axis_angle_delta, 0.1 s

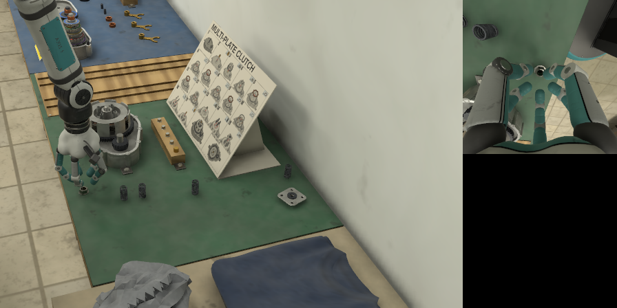R 389 148 851, 0 1 -100, -73 69 0, 35, tips 0 -31 145, 21 -7 145, 13 19 145, -13 18 145, -21 -7 145. Base. Camera 200 -1163 1859, 34 74 -58, 92 -38 6

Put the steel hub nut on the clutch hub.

position: 0.0 -0.1 -0.7; rotation: -0.77 0.34 0.54 0.9; gripper: 3.9; thumb: 0.0 0.2 0.1; index: 0.5 -0.1 0.2; middle: 0.3 0.3 0.2; ring: -0.3 0.3 0.2; little: -0.5 -0.1 0.2
